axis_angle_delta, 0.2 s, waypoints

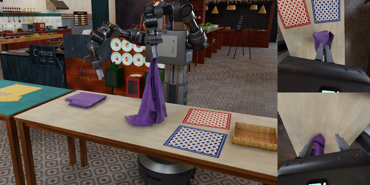R 649 -229 280, -12 22 -97, -87 -49 -1, 73. L 604 171 451, 8 22 -97, 97 -25 2, 6. Base. Camera 1982 888 689, -82 -50 -29, -52 85 0

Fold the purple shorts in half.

right position: -1.3 -0.4 -1.1; rotation: 0.76 0.21 -0.61 3.9
left position: -1.1 -1.4 0.1; rotation: 0.18 -0.13 -0.97 6.9; gripper: 0.7
base: 0.0 0.0 0.0
